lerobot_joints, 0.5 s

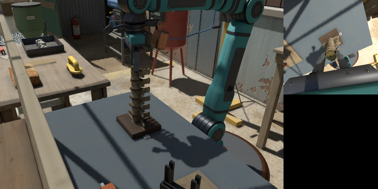R joints -6 -17 105 0 92 -164, 477 46 262, 0 0 -100, -17 -99 0, 36. Camera 794 828 579, -36 -81 -46, -91 40 0
{"j1.pos": -6.3, "j2.pos": -16.8, "j3.pos": 104.8, "j4.pos": 0.0, "j5.pos": 92.0, "j6.pos": -164.1, "grip.pos": 33}

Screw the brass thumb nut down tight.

{"j1.pos": -6.3, "j2.pos": -16.8, "j3.pos": 104.8, "j4.pos": 0.0, "j5.pos": 92.0, "j6.pos": -162.2, "grip.pos": 0}
